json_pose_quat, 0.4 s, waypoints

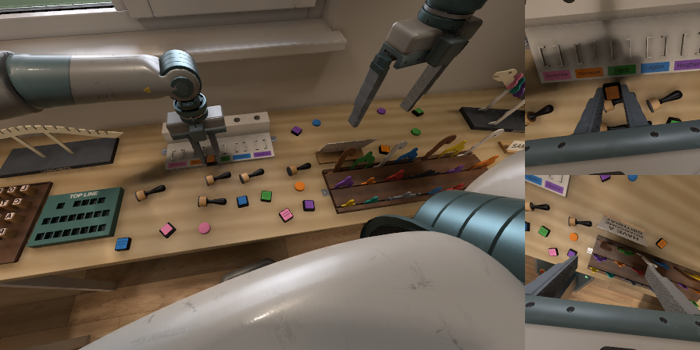R 348 -389 254, 0 0 -100, 0 -100 0, 128. L 509 -7 65, -1 0 -100, -14 -99 0, 32. Base. Camera 119 -26 549, 49 -19 -85, -35 -94 0
{"right": {"position": [0.348, -0.389, 0.254], "rotation": [0.001, -1.000, 0.000, 0.001], "gripper": 0.128}, "left": {"position": [0.509, -0.007, 0.065], "rotation": [0.000, 0.997, -0.071, -0.003], "gripper": 0.032}, "base": [0.000, 0.000, 0.000]}

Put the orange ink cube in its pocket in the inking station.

{"right": {"rotation": [0.001, -1.000, 0.000, 0.000]}, "left": {"position": [0.586, 0.023, 0.046], "rotation": [-0.001, 0.994, -0.105, 0.006], "gripper": 0.027}}
